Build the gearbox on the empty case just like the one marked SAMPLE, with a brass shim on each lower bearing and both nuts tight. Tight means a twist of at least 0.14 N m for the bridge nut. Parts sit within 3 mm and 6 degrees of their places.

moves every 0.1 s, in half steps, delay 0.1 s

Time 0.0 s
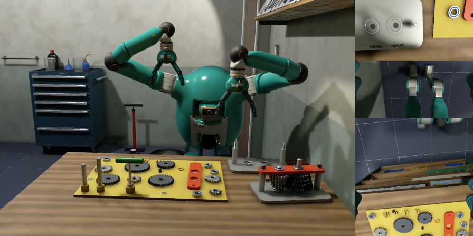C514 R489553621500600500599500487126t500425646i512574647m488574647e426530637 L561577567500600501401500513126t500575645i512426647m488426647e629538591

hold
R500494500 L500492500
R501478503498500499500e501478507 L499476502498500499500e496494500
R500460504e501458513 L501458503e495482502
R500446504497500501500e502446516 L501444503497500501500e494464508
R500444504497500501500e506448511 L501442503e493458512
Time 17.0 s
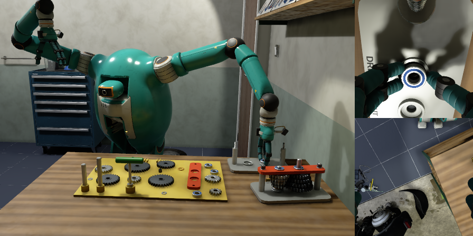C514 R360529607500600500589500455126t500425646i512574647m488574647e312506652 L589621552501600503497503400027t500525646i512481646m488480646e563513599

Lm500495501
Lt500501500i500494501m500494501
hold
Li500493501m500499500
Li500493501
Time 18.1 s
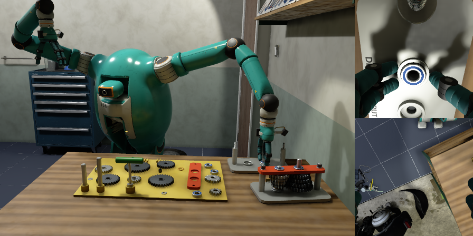C514 R360529607500600500589500455126t500425646i512574647m488574647e312506652 L589621552501600502497502400037t500528646i512473647m488474647e563513598

L492454499500514500500t500501500i500499500m500498500
L468438489500534500500
L444432479500552500500m500499500e503482540
L425440471500560500500e502490527
L415454465500562500500e500494511
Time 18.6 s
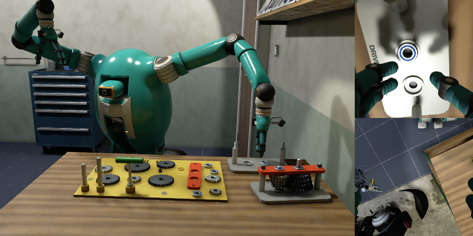C514 R360529607500600500589500455126t500425646i512574647m488574647e312506652 L583609549501600502473502404038t500528646i512473647m488473647e563508606

L408466462502562501500e500500496
L406470461501562503500
L403478462501562503500
L403490462499556502500
L404510460499534502500
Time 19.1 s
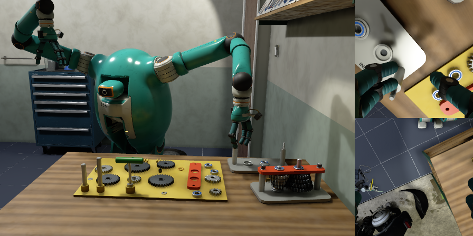C514 R360529607500600500589500455126t500425646i512574647m488574647e312506652 L558599539501600502425502434039t500529646i512473647m488473647e563508605

L411532463500512500500
L433560473
L456578482
L478572491
L491554496
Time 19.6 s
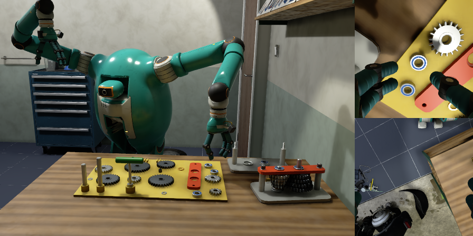C514 R360529607500600500589500455126t500425646i512574647m488574647e312506652 L538610531502600502415502447039t500529646i512473647m488473647e559513590

L498528499
L500510500
hold
hold
L499512502
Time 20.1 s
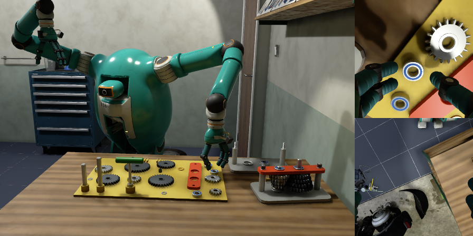C514 R360529607500600500589500455126t500425646i512574647m488574647e312506652 L537618531501600501415502447039t500529646i512473647m488473647e558515586

L498524504
L499528502
L499524502
hold
L502504501
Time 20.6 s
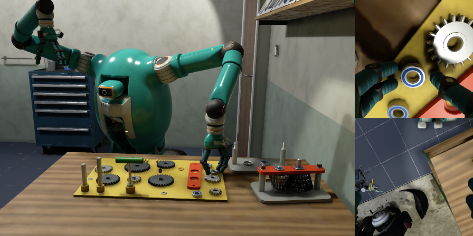C514 R360529607500600500589500455126t500425646i512574647m488574647e312506652 L536623531501600501415502447038t500528646i512473647m488473647e557517583

Lt500495500i500505500m500505500
Lt500494500m500506500
Li500505500m500506500
Lt500494500i500505500m500506500
L502502501t500494500i500505500m500506500
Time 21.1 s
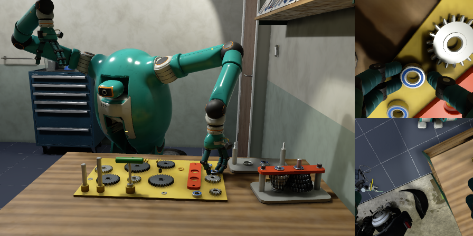C514 R360529607500600500589500455126t500425646i512574647m488574647e312506652 L536623531501600501415501447029t500524646i512478647m488478647e557517583

Lt500494500i500505500m500503500
Lt500497499i500501500
Lt500494498i500503499m500504498
Lt500491497i500505498m500507498
Lt500491497m500507498
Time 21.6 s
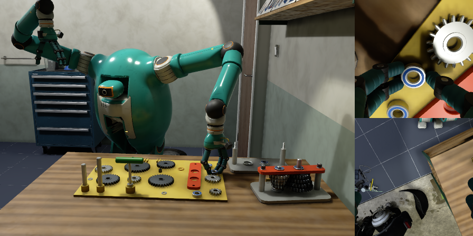C514 R360529607500600500589500455126t500425646i512574647m488574647e312506652 L536623531501600501415501447025t500523646i512481647m488480647e557517583

Li500505498
hold
hold
L502492501
L502476501500498500500
L508450506500486500500
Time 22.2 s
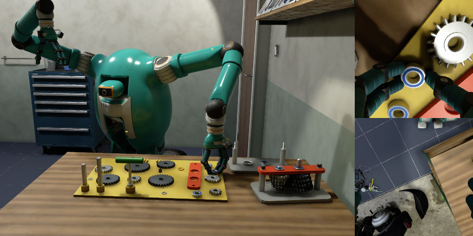C514 R360529607500600500589500455126t500425646i512574647m488574647e312506652 L537623531501600501415502447024t500522646i512481646m488480647e557517584

L520430515500470500500
L541422528500458500500
L559422540500450500500e521472580
L571430549502446501500e519476586
L577440554502446501500e512478581
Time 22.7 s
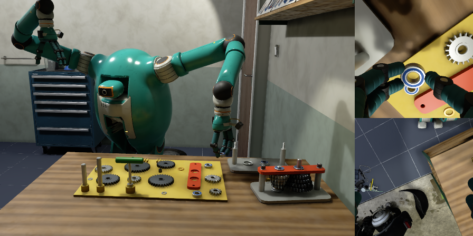C514 R360529607500600500589500455126t500425646i512574647m488574647e312506652 L545605537501600501435501424024t500522646i512481646m488480647e562510598

L583456556503448499500e505478571
L581478555503448499500e502482559
L567528543500448500500e500492526
L545570527500450500500e501504492
L523576514500466500500
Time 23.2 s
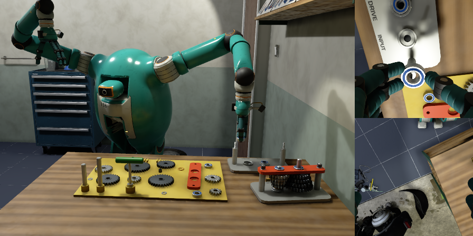C514 R360529608500600500589500455126t500425646i512574647m488574647e312506652 L565598551500600502479502402024t500522646i512481646m488480647e563505615

L508560506501482498500
L502532501
L500510500
hold
hold
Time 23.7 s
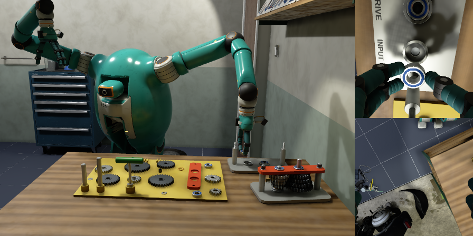C514 R360529607500600500589500455126t500425646i512574647m488574647e312506652 L568611552500600503497503400024t500522646i512481646m488480647e563507610

L512508498
L523518497
L521530496
L512536496
L507532499
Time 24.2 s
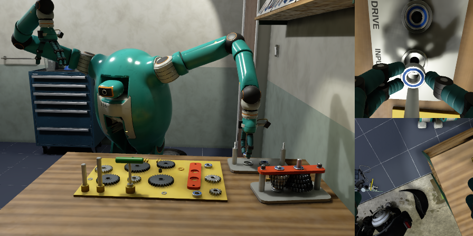C514 R360529607500600500589500455126t500425646i512574647m488574647e312506652 L572615552500600503497503400024t500522646i512481646m488480647e563508607

L502524501
L500516500
L500508500
L500504500
L500506500t500494498i500504499m500505498
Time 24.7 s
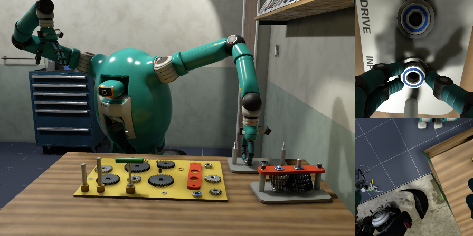C514 R360529607500600500589500455126t500425646i512574647m488574647e312506652 L573620552500600503497503400024t500522646i512481646m488481647e563510603

L500506500t500498500i500501500m500502500
Lt500501500i500499500m500499500
Lt500502500i500497500m500497501
Lt500503499i500496500m500496500
Lt500504500i500495501m500494501
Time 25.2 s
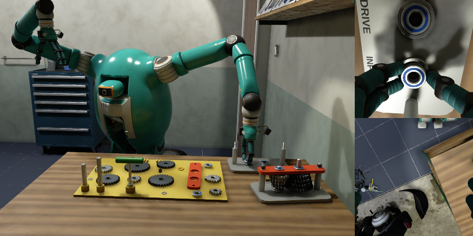C514 R360529607500600500589500455126t500425646i512574647m488574647e312506652 L573621552500600503497503400026t500524646i512480646m488480646e563510602

Lt500503500i500494501m500492501
Li500493501m500492501
Li500492501
Li500492501m500499500
L500500500i500498501m500501500
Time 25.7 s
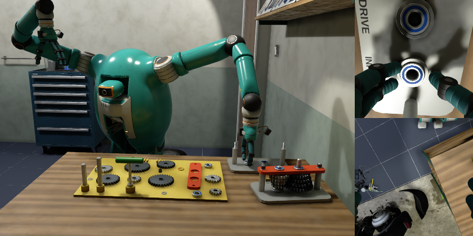C514 R360529607500600500589500455126t500425646i512574647m488574647e312506652 L573621552501600503497503400036t500527646i512475646m488472647e563510602

L500488500i500501500m500502500
L500478500i500502500
hold
L500496500i500501500
L500500500
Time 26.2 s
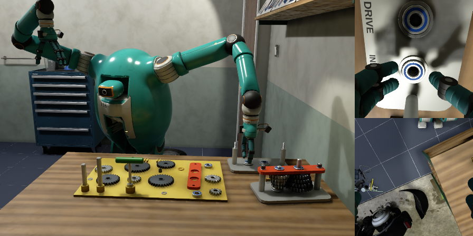C514 R360529607500600500589500455126t500425646i512574647m488574647e312506652 L573618552500600502497502400037t500527646i512473647m488474647e563509604

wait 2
Lt500507502i500494502m500493502
Lt500522504i500478504m500478504
Lt500537502i500463502m500463502
Lt500535499i500463498m500461498
Lt500526496i500473496m500473496
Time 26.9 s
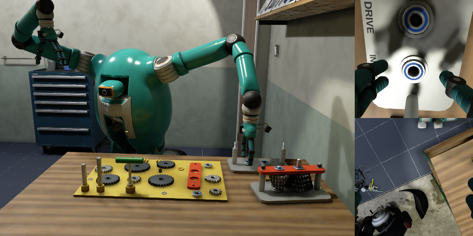C514 R360529607500600500589500455126t500425646i512574647m488574647e312506652 L573618552500600502497503400078t500548650i512453651m488453651e563509604

Lt500514496i500486496
hold
hold
L498476499
L496450500e503490536
